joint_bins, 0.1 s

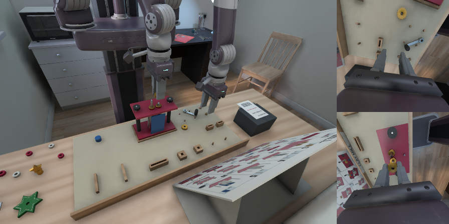R joints -29 21 45 82 0 32 -60, 401 0 194, 0 0 -100, -100 1 0, 25. L joints 3 42 35 86 1 17 90, 440 210 94, 0 0 -100, -100 -6 0, 37. Torso joints 874. Base. Camera 815 -183 497, -67 37 -65, 44 90 5

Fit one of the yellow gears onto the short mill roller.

127 128 128 128 127 128 130 0 128 128 128 128 128 128 128 100 128 128 128 128
